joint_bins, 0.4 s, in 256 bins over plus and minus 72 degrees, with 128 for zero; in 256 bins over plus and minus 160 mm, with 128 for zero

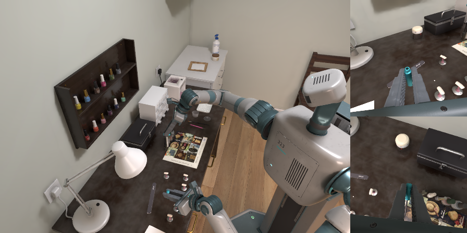R joints -34 61 52 137 -116 95 51, 390 -566 186, 45 -14 -88, -49 -87 -11, 12. L joints 43 7 -68 110 -153 55 20, 528 -255 114, 37 -79 -48, -91 -42 0, 15. Torso joints 668. Camera 788 361 1094, -34 -71 -62, -90 44 0

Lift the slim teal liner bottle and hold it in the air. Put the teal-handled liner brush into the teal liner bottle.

138 141 112 127 135 103 119 15 137 132 131 131 142 128 124 18 128
